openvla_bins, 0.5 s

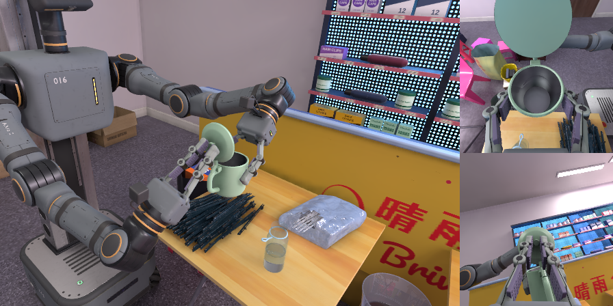R -46 -3 571, 61 -77 18, 76 52 -38, 13. L 0 40 661, -52 80 -29, -78 -31 54, 76. Camera 678, 5 -90 -44

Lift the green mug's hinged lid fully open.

127 130 127 136 131 123 18 128 128 128 128 128 128 153
